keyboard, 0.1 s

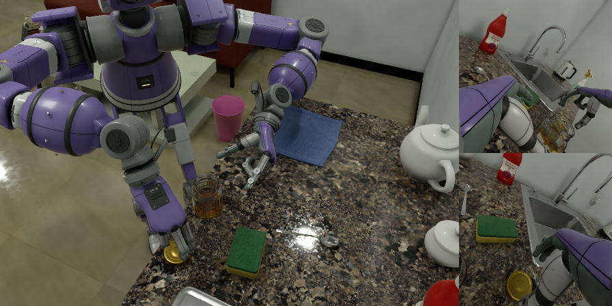R -111 621 387, 0 100 0, 57 0 -82, 73, tips 15 3 125, 24 91 126, 6 90 125, -10 40 66. L 8 606 547, -79 35 -51, -54 1 84, 71, tips 15 12 123, 16 -105 124, 6 -43 76, -10 -40 68. Camera 694, 0 71 70, 100 1 0

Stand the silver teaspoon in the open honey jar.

L> ring 0 -1 -1
